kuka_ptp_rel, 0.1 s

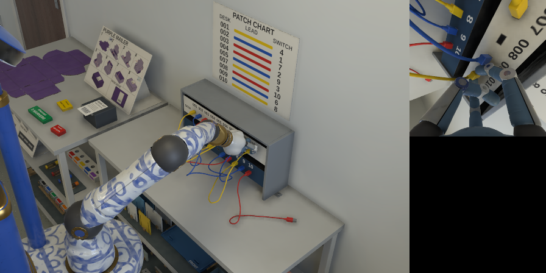R joints 36 45 62 102 77 -33 -99, 706 80 194, 76 6 -65, 65 4 76, 19, tips 0 28 100, 11 -3 141, -13 -2 141. Torso joints 501. Base. Camera -183 -1025 1291, 43 68 -59, 85 -53 0

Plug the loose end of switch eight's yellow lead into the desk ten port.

PTP_REL {A1 0.31, A2 -0.36, A3 0.13, A4 0.63, A5 -0.31, A6 0.08, A7 0.58}
GRIP(3.9)
